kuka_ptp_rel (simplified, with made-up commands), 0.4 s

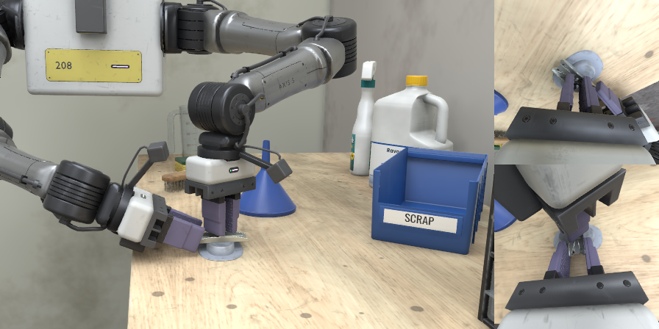R joints 55 -6 -66 47 111 -49 103, 564 219 26, -9 91 -39, 99 10 0, 26. L joints 83 44 -101 91 84 -74 87, 559 261 40, 0 0 -100, 63 -77 0, 13. Torso joints 363. Camera 1316 222 277, -98 10 -19, 10 99 2

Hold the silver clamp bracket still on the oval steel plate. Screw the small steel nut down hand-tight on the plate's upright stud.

R: PTP_REL {A1 -0.10, A2 0.20, A3 -0.10, A4 0.40, A5 -0.08, A6 0.10, A7 0.22}
R: GRIP(21.6)
L: PTP_REL {A1 -0.65, A2 0.13, A3 -0.13, A4 0.32, A5 -0.57, A6 0.57, A7 -14.48}
L: GRIP(9.3)
